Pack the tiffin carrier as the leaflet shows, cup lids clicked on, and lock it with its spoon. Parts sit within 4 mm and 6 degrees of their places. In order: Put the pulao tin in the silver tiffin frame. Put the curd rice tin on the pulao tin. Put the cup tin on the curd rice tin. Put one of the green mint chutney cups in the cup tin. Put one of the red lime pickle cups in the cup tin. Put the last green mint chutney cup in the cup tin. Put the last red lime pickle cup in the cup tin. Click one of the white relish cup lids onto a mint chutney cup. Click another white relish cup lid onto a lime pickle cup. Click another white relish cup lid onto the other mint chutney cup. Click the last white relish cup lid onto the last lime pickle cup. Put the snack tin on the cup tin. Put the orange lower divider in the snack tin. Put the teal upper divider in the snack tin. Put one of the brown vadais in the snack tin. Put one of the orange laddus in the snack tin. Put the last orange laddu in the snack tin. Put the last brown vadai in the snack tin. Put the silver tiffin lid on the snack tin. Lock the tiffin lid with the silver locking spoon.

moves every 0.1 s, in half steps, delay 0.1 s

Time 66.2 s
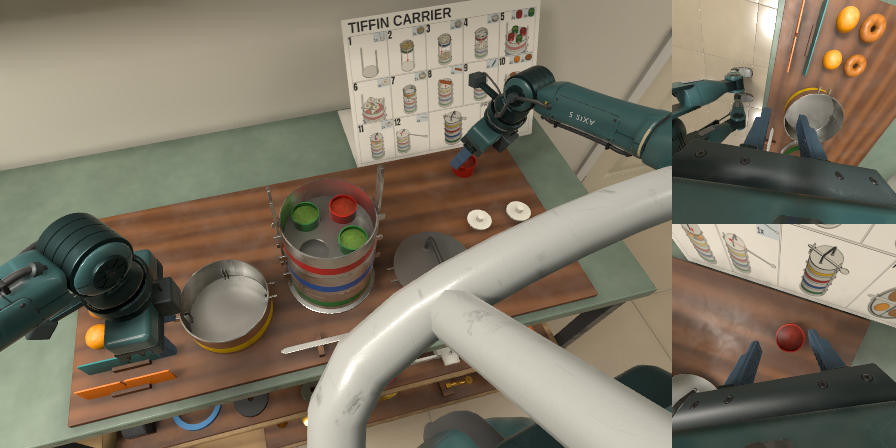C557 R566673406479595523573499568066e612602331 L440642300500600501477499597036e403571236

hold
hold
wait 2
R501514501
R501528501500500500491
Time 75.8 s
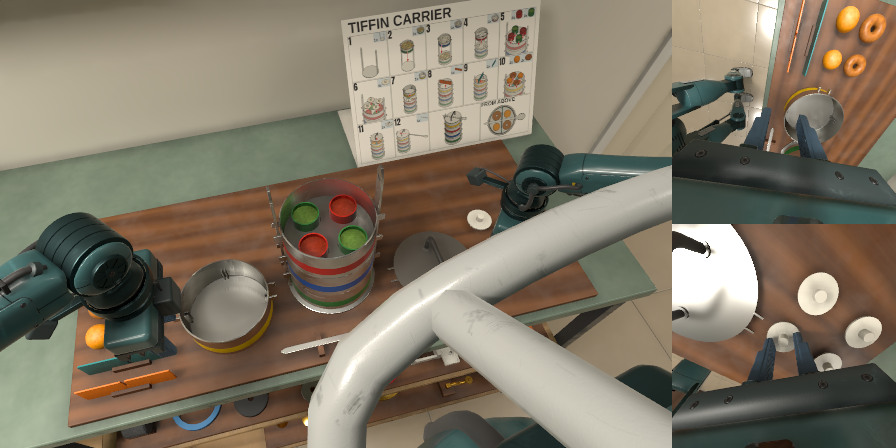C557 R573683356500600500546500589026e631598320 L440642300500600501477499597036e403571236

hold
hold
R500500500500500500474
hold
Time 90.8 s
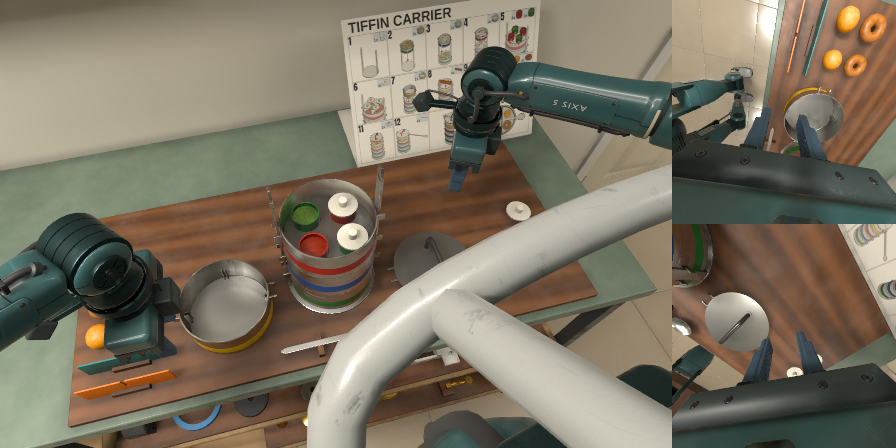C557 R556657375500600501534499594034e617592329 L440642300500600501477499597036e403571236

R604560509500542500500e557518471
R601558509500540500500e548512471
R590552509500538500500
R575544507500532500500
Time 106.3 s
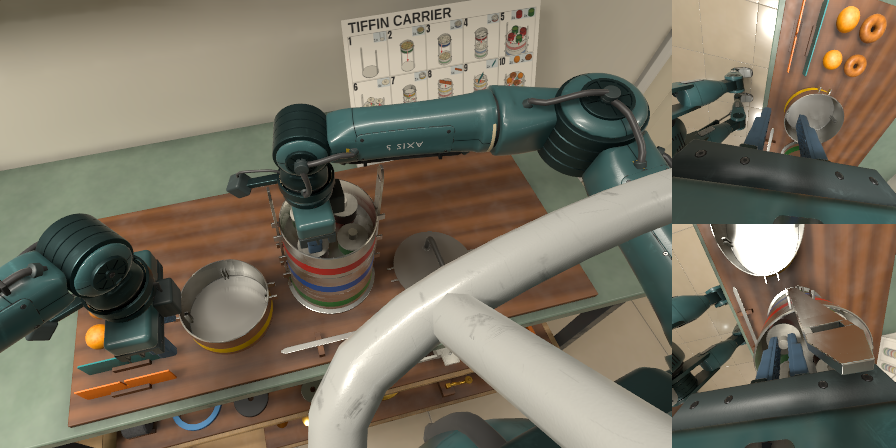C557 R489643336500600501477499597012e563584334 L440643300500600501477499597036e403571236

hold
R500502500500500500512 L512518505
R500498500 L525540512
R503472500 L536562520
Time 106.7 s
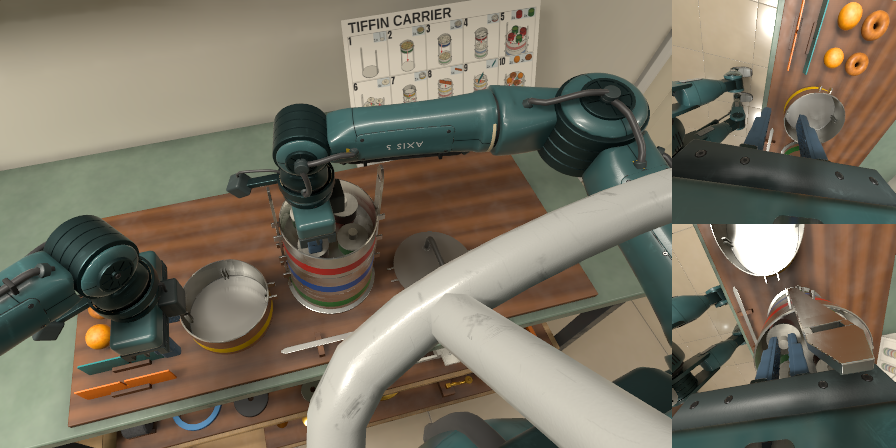C557 R489643336500600501477499597022e563584334 L443647301500600501477499597036e404572240

R506444500500504500500 L545574525
R522438496500516500500 L543574524e522516567
R544454494500528500500 L536562520
R565472492500542500500 L527544514
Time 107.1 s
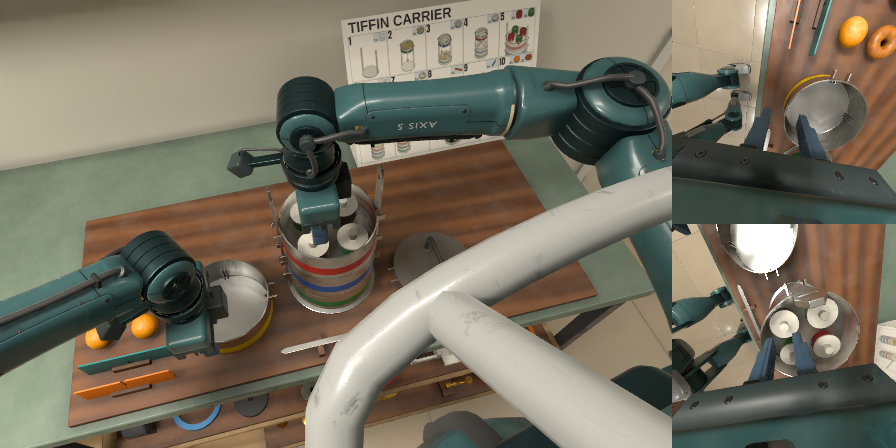C557 R494632335500600501488499599024e568578334 L451662306500600501477499597036e408576253

R579488491500552500512 L519530509e505520521
R586500495500556500500 L509514505e502516510
R588506499499556499500
R587512506499556499500
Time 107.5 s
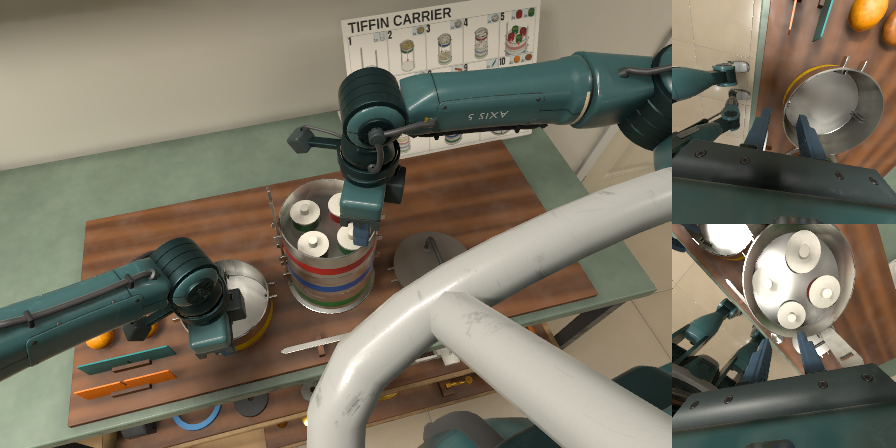C557 R512631334500600501528499596036e586576335 L454666308500600501477499597036e409579256

R588516516500558500500
R586520522500558500500
R587522526500558500500e583508481
R586524528500556500500e578508477
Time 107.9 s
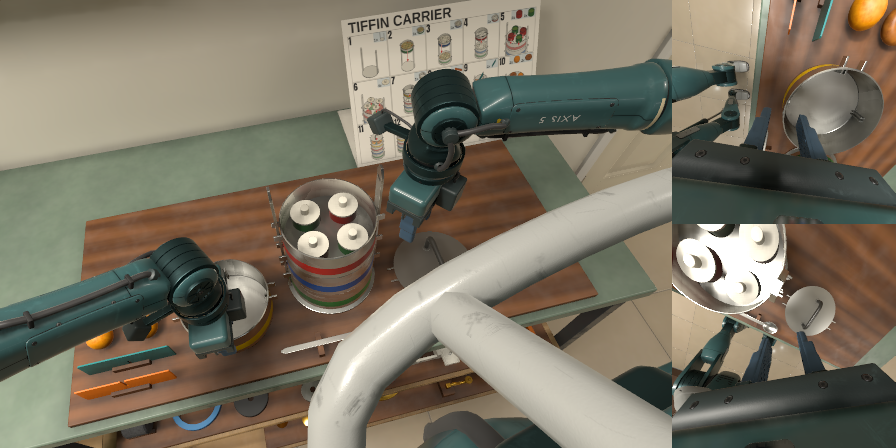C557 R531635338499600501566500575036e605578332 L454665308500600501477499597036e409579256

R585524529500556500500e577512473
R583524528499554499500
R579522527499550499500
R566518523500542500500
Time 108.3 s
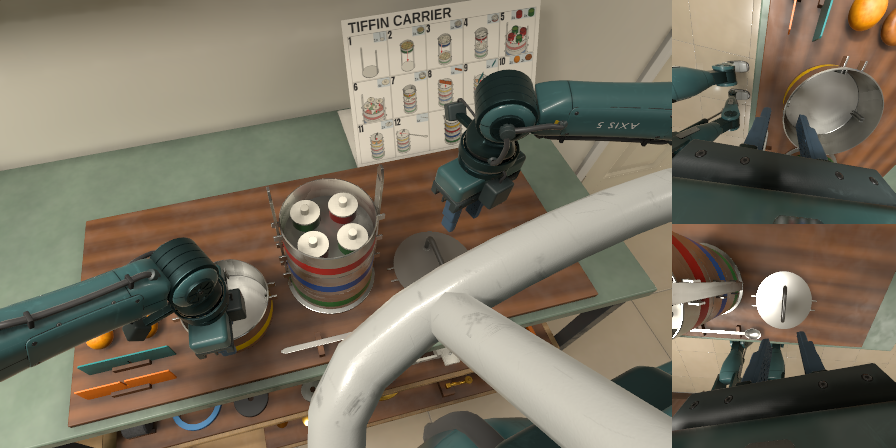C557 R548640344499600500590501544036e621581326 L454666308500600501477499597036e409579256

R552514518501534499500
R537510513501524499500
R524508509500516500500
R513504504500508500500
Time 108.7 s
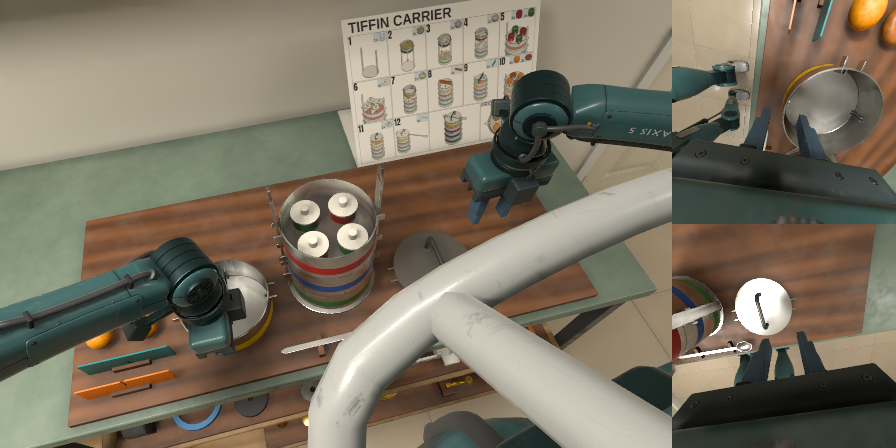C557 R557643347499600501597501525036e627583322 L454665308500600501477499597036e409579256

hold
hold
hold
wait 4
L497514500
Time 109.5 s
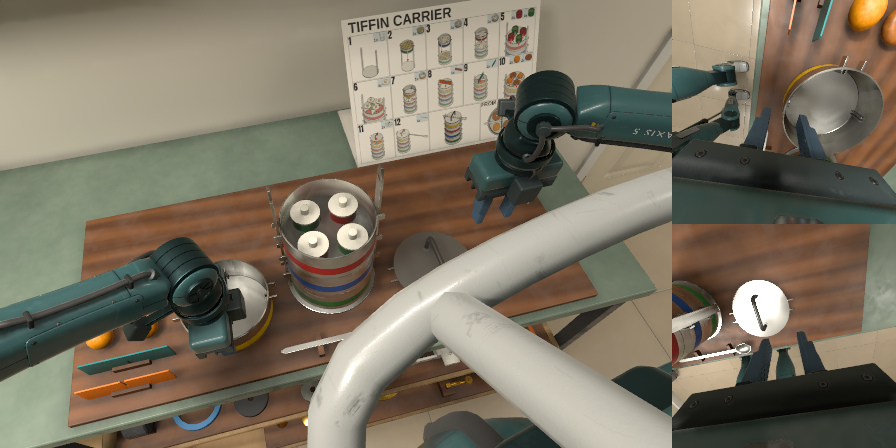C557 R558643347499600501597500524036e628583322 L454666308500600501477499597036e409579256

L497526500
L497534500
L500534500500500500484
L500528500
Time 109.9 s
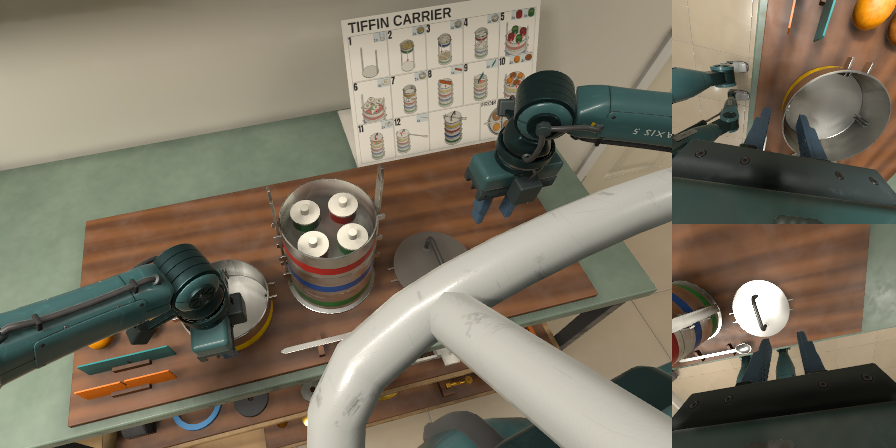C557 R558643347499600501597500524036e628583322 L454671308500600501477499597035e409582258

L500522500
L500512500e499514501
hold
hold
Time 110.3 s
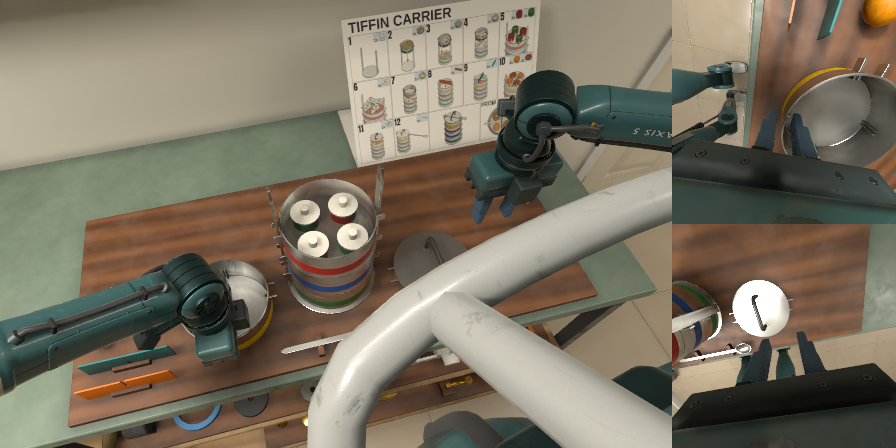C557 R558643347499600501597500524036e628583322 L454675308500600501477499597020e409585258

L500500500500500500480
hold
hold
hold
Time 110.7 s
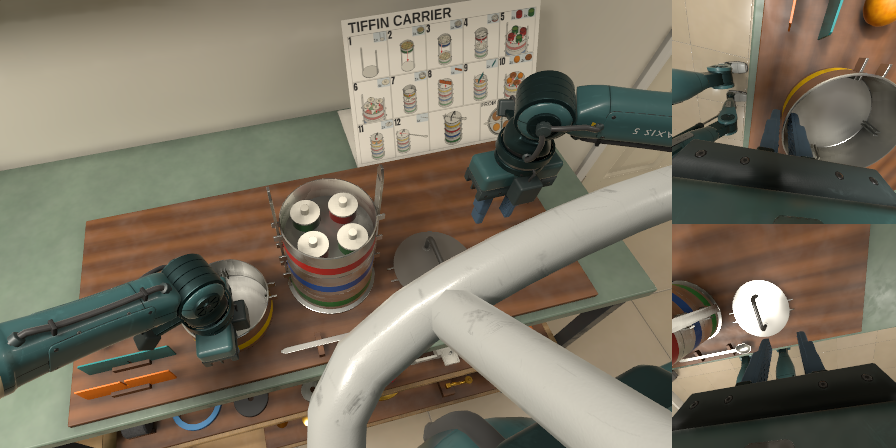C557 R558643347499600501597500524036e628583322 L454675308500600501477499597004e409585258

L500496500
L501478499
L505454494
L514428488
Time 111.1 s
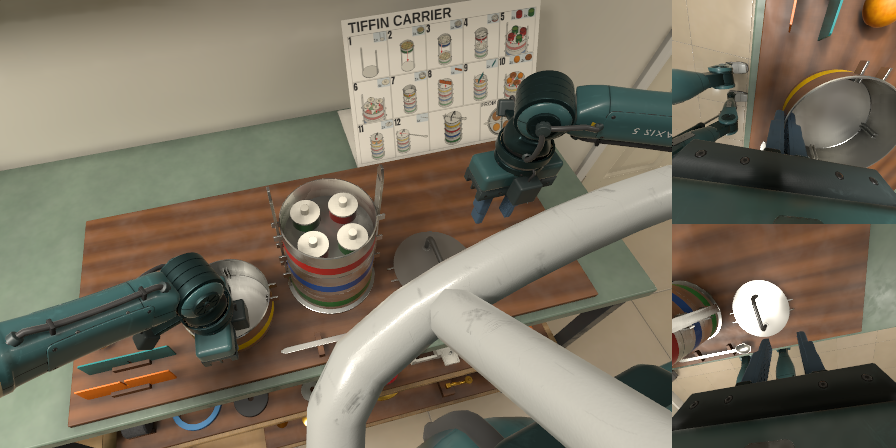C557 R557643348499600501597500524036e628583322 L454672307500600500477500597003e408583257

L520410481500498500500
L529400475e500450476
L533400470e503450479
L537400469e506452481
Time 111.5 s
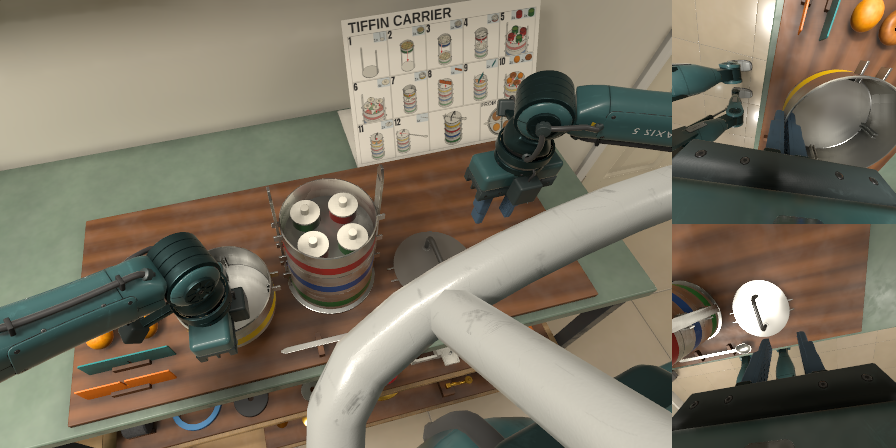C557 R557643347499600501597500524036e628583322 L459653303500600500476500597003e408573252

L540400472e511450485
L544404476e518450492
L550406481
L559410489
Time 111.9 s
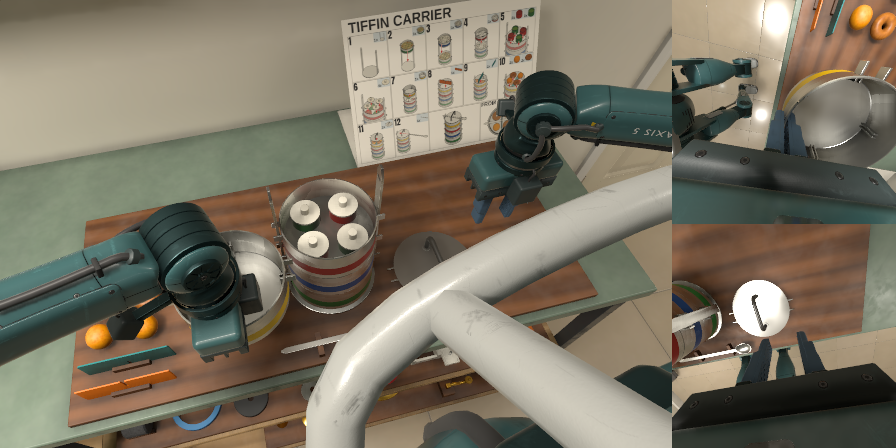C557 R558643347499600501597500524036e628583322 L468632297500600500476500597003e411562250

L565412500
L571416511
L573420521500502500500e561448537
L570426540e565452541
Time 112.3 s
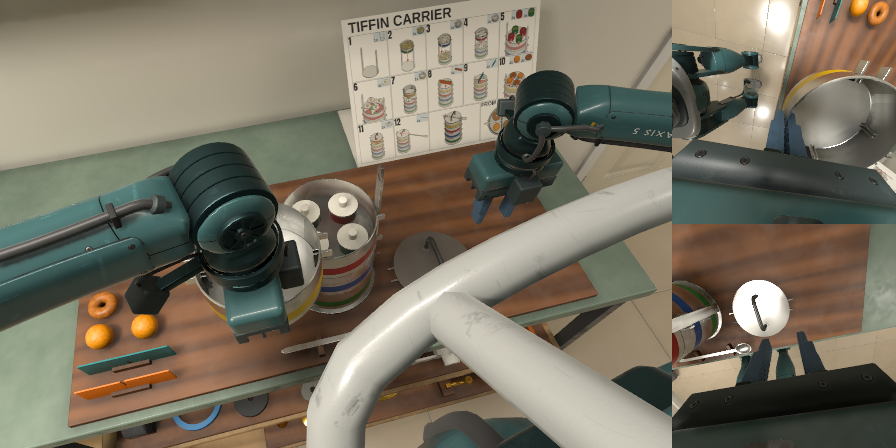C557 R557643347499600501597500524036e628583322 L482613297500600500476500597003e422552257

R500500500 L562436557e567466545
L550454579e564484551
L538472592e562498554
L525492588e553506549
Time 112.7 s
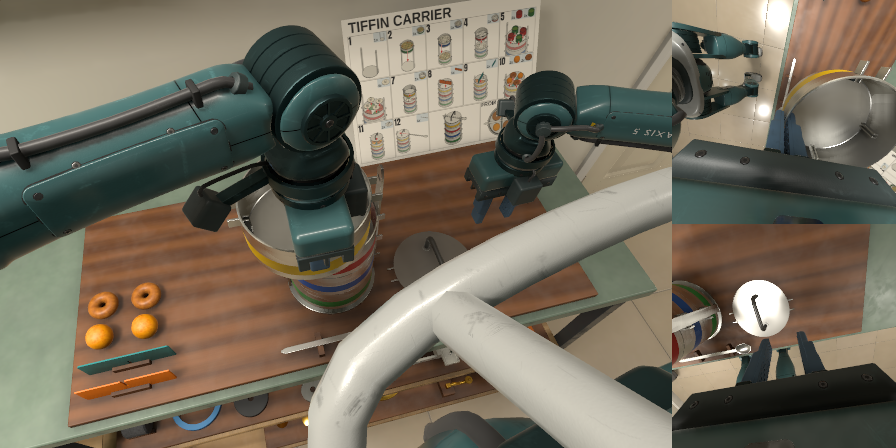C557 R557643347499600501597500524036e628583322 L495601311500600499477501597003e436548268

L514504576
L508510556
L504510537
L499506518
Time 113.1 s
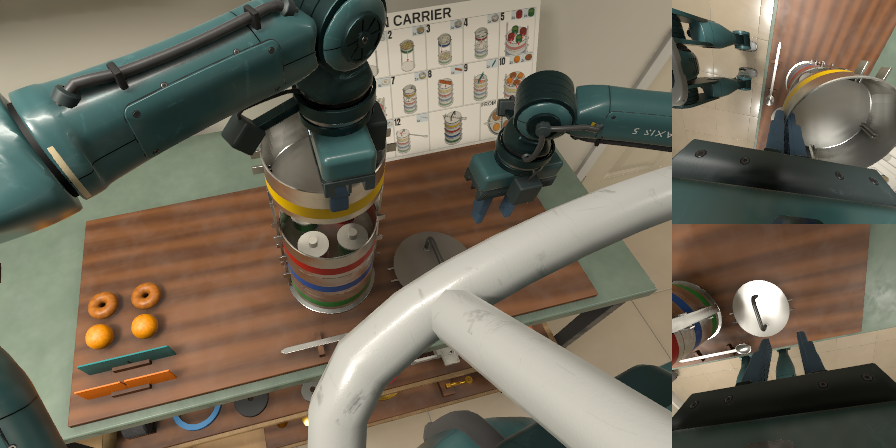C557 R557643348499600501597500524036e628583322 L498601325501600499477501597003e443550275

L497502506
hold
L500500500
hold
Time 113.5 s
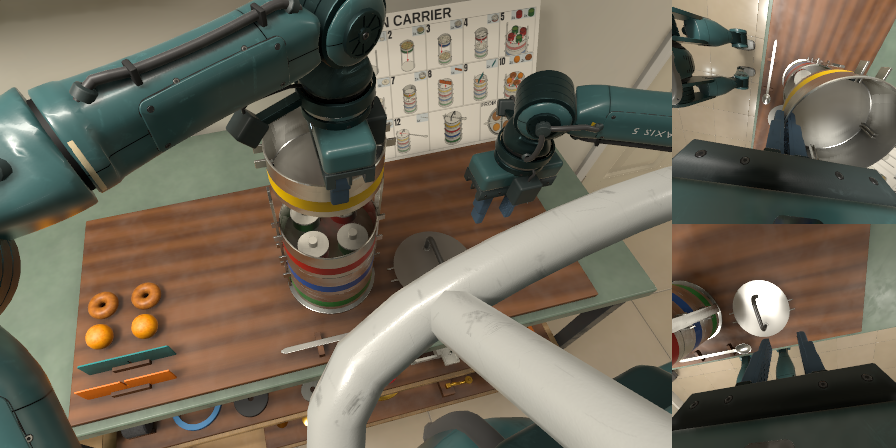C557 R557643348499600501597500524036e628583322 L498602327500600500477500597003e443551275

L500498500501500501500
hold
hold
L500500500
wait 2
L501506501501496499500
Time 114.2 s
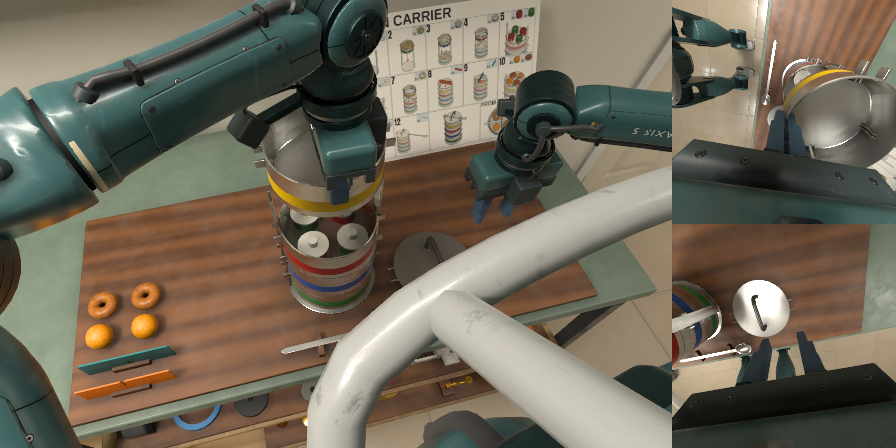C557 R557643347499600501597500524036e628583322 L498602327500600500477500597003e443550275

L501516501501494499500
L499520501
L500522500
L500530500
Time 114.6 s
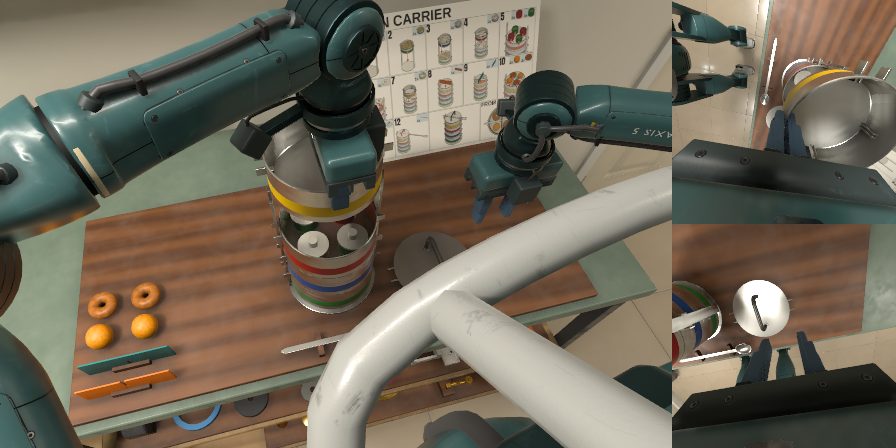C557 R557643347499600501597500524036e628583322 L498606327501600500475500597003e442552276

L500540500e496508504
L500548500e496510504
L501554499
L501556499
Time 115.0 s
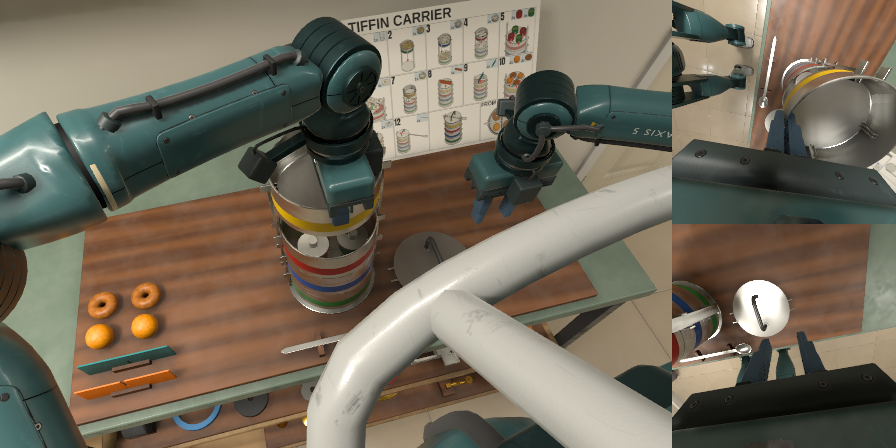C557 R557643347499600501597500524036e628583322 L498617327500600500475500597003e441555278

L500554500
L500544500
L500532500
L500522500
